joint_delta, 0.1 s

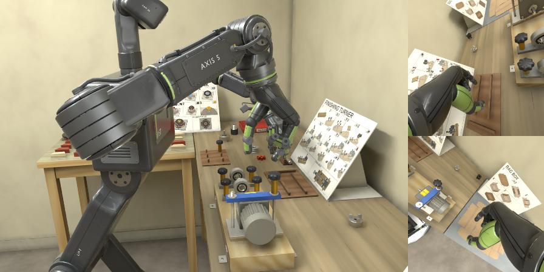R joints 126 68 -98 111 104 -94 27, 386 -307 1167, -33 -10 -94, 90 27 -34, 26, tips 15 18 124, 15 75 126, 7 44 74, -10 40 66, -22 39 60. L joints 105 74 -119 113 94 -38 -11, 445 272 952, 0 2 -100, -70 71 1, 29, tips 15 -17 124, 16 -77 125, 6 -44 74, -10 -40 66, -22 -39 59. Torso joints 451. Base. Camera 384 -974 1407, -16 94 -29, 99 15 -5

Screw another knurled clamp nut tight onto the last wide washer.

R502492501504501499510500t500500500i500500500m500500500r500500500l500500500 L498507500497509502485501t500500500i500500500m500500500r500501500l500500500 B494528541
